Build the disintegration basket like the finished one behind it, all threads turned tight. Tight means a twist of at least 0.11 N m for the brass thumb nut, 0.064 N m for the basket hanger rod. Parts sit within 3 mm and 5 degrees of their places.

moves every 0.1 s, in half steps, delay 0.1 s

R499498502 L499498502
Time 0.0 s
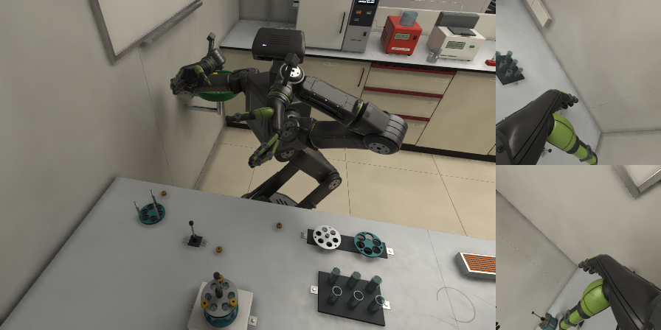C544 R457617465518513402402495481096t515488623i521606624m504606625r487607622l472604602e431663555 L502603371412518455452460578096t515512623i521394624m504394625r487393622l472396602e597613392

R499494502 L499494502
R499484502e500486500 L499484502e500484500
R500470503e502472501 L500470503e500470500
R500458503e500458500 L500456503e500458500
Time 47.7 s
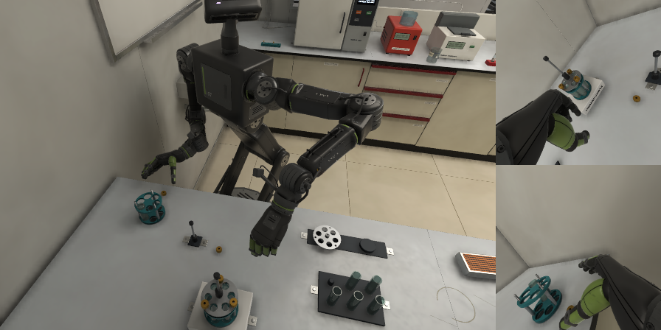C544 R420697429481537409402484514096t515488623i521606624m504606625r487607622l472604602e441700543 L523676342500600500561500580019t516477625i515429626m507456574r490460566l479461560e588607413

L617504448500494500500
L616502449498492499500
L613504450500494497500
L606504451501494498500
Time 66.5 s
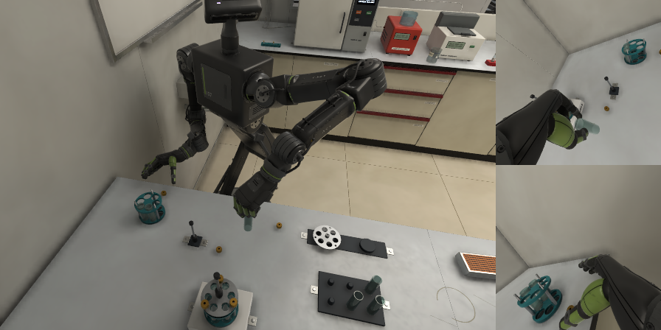C544 R420697429480537409402484514096t515488623i521606624m504606625r487607622l472604602e441700542 L500660366501600500587500550011t515472624i515437626m507455565r490458558l479459553e581587415

L381490548502520501500t501490498i501511497e443498440
L381490548500520503500t501489497i502512496m500500498r500499498e425478446
L383488547499520502500t501488496l500500499e407458454
L381490548499520502500t501488497e395452462
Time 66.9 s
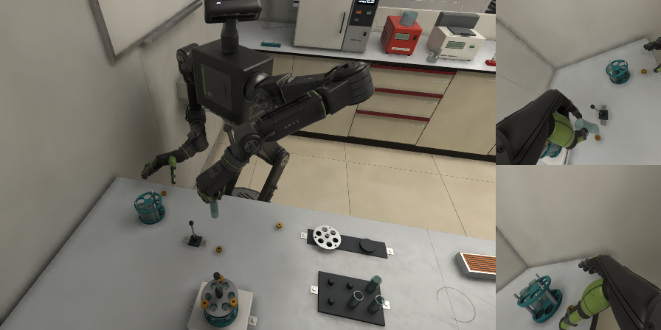C544 R420697429480537409402483514096t515488623i521606624m504606625r487607622l472604602e441700542 L475659376501600500593499536010t515472624i515438625m507455563r490457556l478458551e564581403

L381490548500520503500e389458470
L381490548500522503500e389470475
L381490548499522502500e400498469
L384488548499520502500e412526461
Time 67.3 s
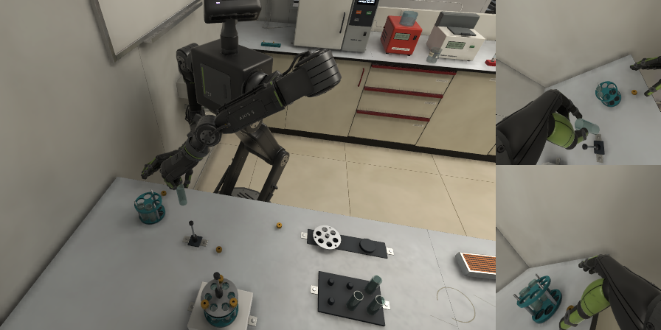C544 R420697429481537409402484514096t515488623i521606624m504606625r487607622l472604602e441700542 L449658387501600500598499520010t515472624i515438625m507455563r490457556l478459551e540575397

L391490543500518503500e417534465
L403496538500516503500e420532473
L430512529500512500500e432526484
L463534515500506500500
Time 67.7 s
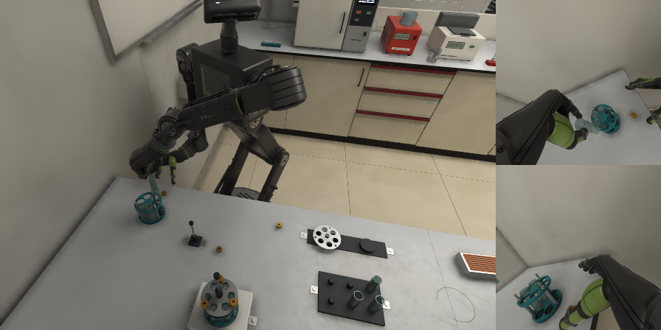C544 R420697429481537409402484514096t515488623i521606624m504606625r487607622l472604602e441700542 L429658395501600500600499508010t515471624i515438625m507455563r490457556l478459551e523582391

L486544507t501490497i501509497
L497538503t501493498i501506498
L502524501499500502500t501495499i501505499m500500502r500500501l501500501
L502508501r500501502l501501502
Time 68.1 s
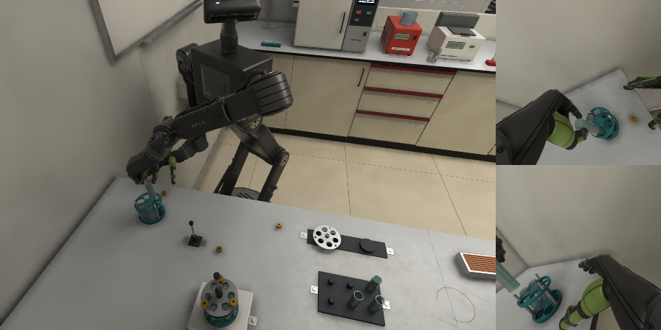C544 R420697429481537409402484514096t515488623i521606624m504606625r487607622l472604602e441700542 L427667396501600500600499507010t515472624i515437625m507455563r490457556l478459551e518584390

L500500503t500495499m500501503
Lr500501502
hold
hold
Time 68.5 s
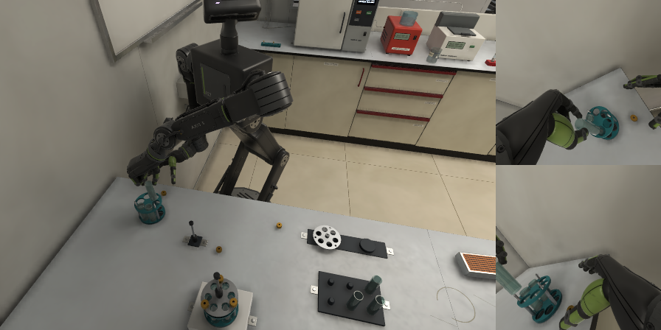C544 R420697429481537409402484514096t515488623i521606624m504606625r487607622l472604602e441700542 L427667396500600500600500507010t515472624i516437626m507456566r490459559l479460553e518584390

hold
hold
L502498504
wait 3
L500508506497500500500
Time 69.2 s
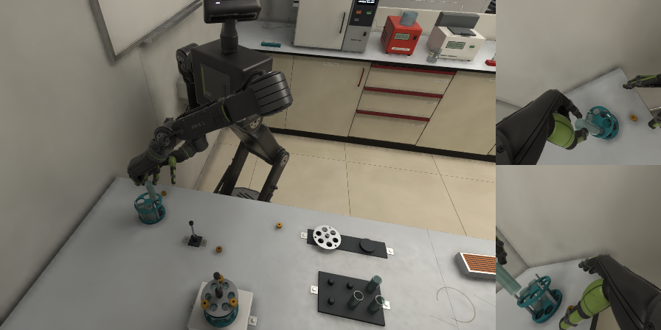C544 R420697429481537409402484514096t515488623i521606624m504606625r487607622l472604602e441700542 L427667396500600500600500507010t515472624i516437626m507456566r490459559l479460553e518584390

L499518510e489502501
L499522510497500500500e490510496
L499522507e492514493
L500518506e494514492
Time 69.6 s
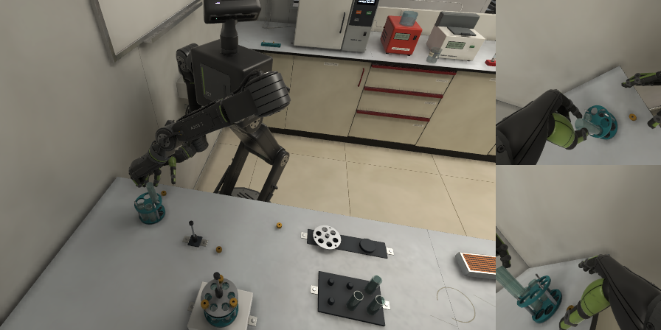C544 R420697429481537409402484514096t515488623i521606624m504606625r487607622l472604602e441701542 L427671397500600498600500507010t515472624i516437626m507456566r490459559l479460553e516585390

L500516503
L502518501
L502520501
L500528503
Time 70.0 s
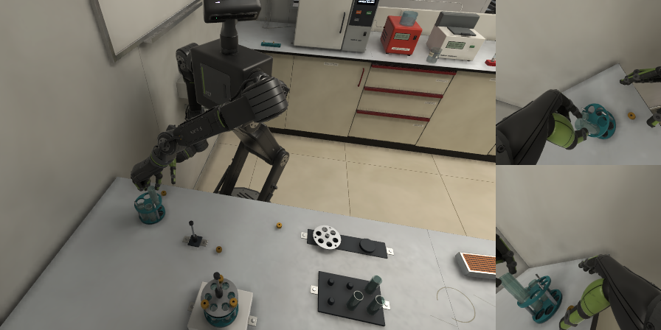C544 R420697429481537409402484514096t515488623i521606624m504606625r487607622l472604602e441700542 L427676397500600498600500507010t515472624i516437626m507456566r490459559l479460553e515588389

L500538503e492532488
L499544502
L500542500
L502534501
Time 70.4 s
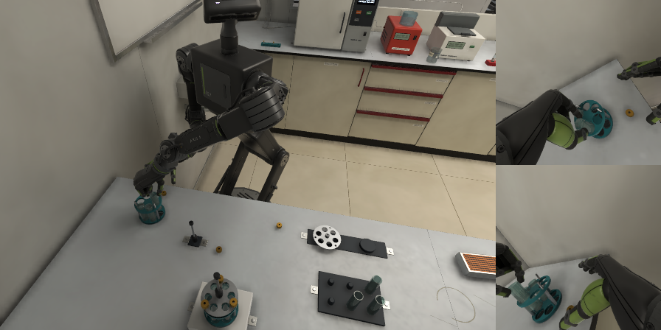C544 R420697429481537409402484514096t515488623i521606624m504606625r487607622l472604602e441700542 L427685397500600498600500507010t515472624i516437626m507456566r490459559l479460553e513595386

L502524504
L503514503
L503506500
L502502501
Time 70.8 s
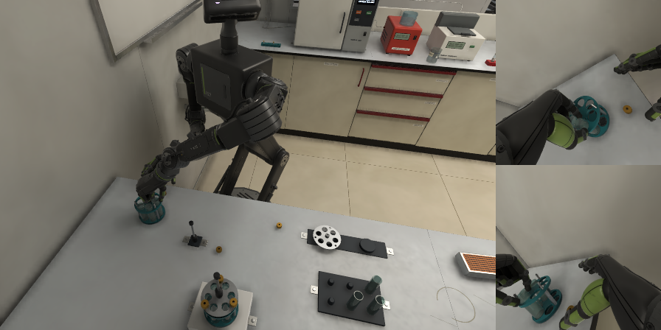C544 R420697429481537409402484514096t515488623i521606624m504606625r487607622l472604602e441700542 L427690397500600498600500507010t515472624i516437626m507456566r490459559l479460553e513598385

hold
Le495492503
hold
hold
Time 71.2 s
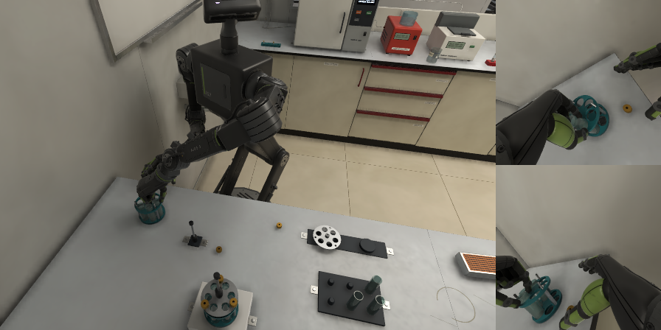C544 R420697429481537409402484514096t515488623i521606624m504606625r487607622l472604602e441700542 L427690397500600498600500507010t515472624i516437626m507456566r490459559l479460553e512598385

hold
hold
Lt500497499i500503499
Lt500501500i500501500
Lt500502500i500498500
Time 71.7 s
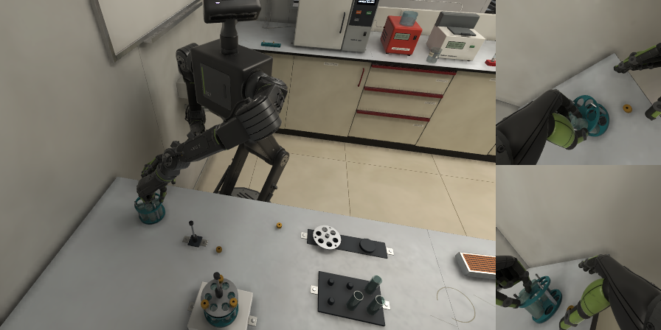C544 R420697429481537409402484514096t515488623i521606624m504606625r487607622l472604602e441700542 L427690397500600498600500507011t515472624i516436626m507456566r490459559l479460553e512598385

Lt500504500i500496500
Lt500506500i500492500m500500502r500500502l500500502
Lt500504500m500499503r500502503
Li500496499m500499504r500502503
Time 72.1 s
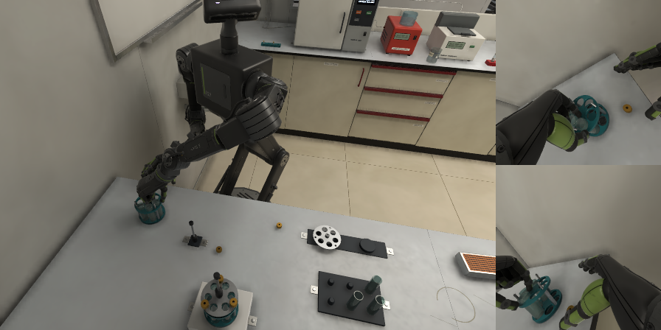C544 R420697429481537409402484514096t515488623i521606624m504606625r487607622l472604602e441700542 L427690397500600498600500507020t515478624i516429626m507456568r490459561l479460554e512598385

Li500500499m500500506r500502503l500500502
L497490503t500499500r500500502
L497478503r500500502e503490503
L499466504r500500502l500500502e509482505
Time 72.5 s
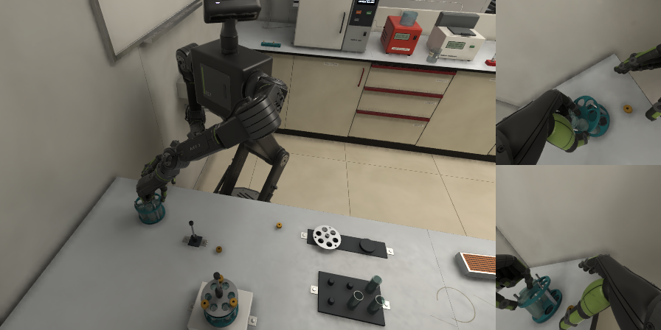C544 R420697429481537409402484514096t515488623i521606624m504606625r487607622l472604602e441700542 L427688397500600498600500507020t515477624i516429625m507456573r490461564l478460556e512596386

L500458503r500500502e508472509
L503446503e512462513
L506428500r500499501l501501502e524456515
L530436487500494500500e549464511
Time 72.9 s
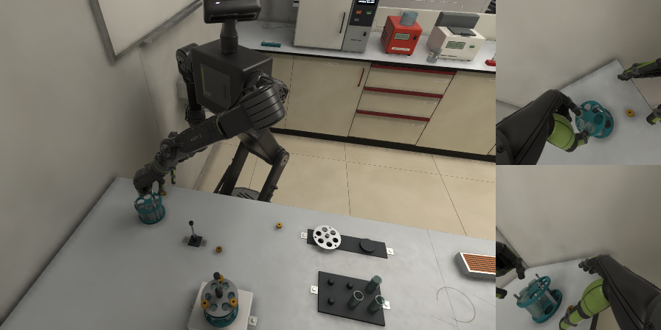C544 R420697429481537409402484514096t515488623i521606624m504606625r487607622l472604602e441700542 L428677397500600498600500507019t515477624i516429625m507456574r490460566l478460558e516589388

L569462467500484500500m500500501
L599486453500478500500
L611500445500476500500
L612506444501476498500
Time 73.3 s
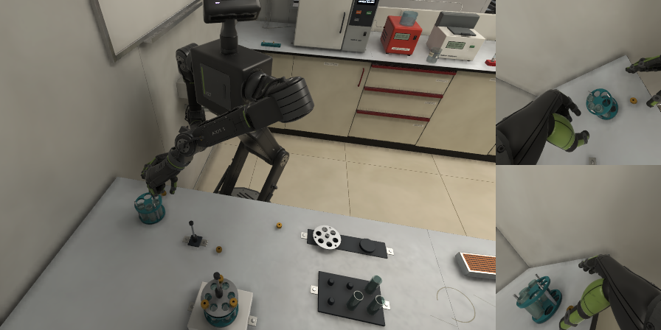C544 R420697429481537409402484514096t515488623i521606624m504606625r487607622l472604602e441700542 L447672387500600498598501522019t515477624i516429625m507456574r490460566l479461559e538588389

L611506445501476498500
L611504445500474500500
L611504445498474499500e620570533
L607504450500476497500
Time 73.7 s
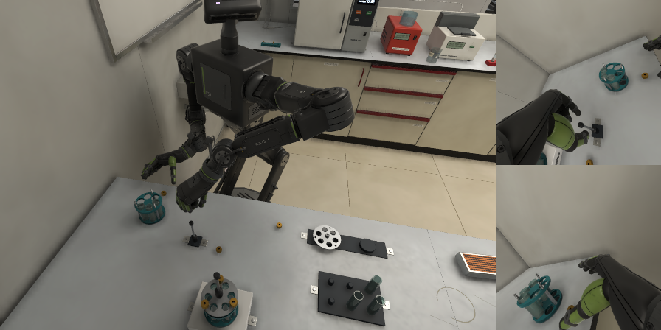C544 R420697429481537409402484514096t515488623i521606624m504606625r487607622l472604602e441700542 L471673374500600498592501540019t515477624i516429625m507456574r490460566l479461559e564599394

L595504455501480498500
L585504457501482498500
L587504454500480497500e558670553
L600506449500478497500e537666561
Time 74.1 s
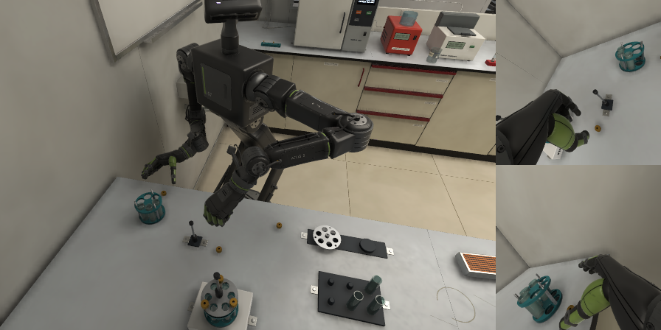C544 R420697429481537409402484514096t515488623i521606624m504606625r487607622l472604602e441700543 L490674364499600499585501553019t515477624i516429625m507456574r490460566l479461559e582629405

L614508445500474497500e522626564
L617506445500474497500e515582556
L618504443500474497500e513550546
L616504442500474497500e510532535
